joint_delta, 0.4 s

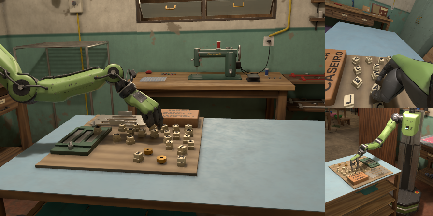R joints 31 22 69 -66 58, 656 -396 53, 26 16 -95, 53 -85 0, 15, tips 15 26 125, 15 68 126, 6 43 74, -10 40 66. Torso joints 733. Base. Camera 346 -1379 407, 32 91 -27, 94 -34 -3

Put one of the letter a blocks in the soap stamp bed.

R499496471532497501t500500500i500499500m500500500r500500500 B500500500
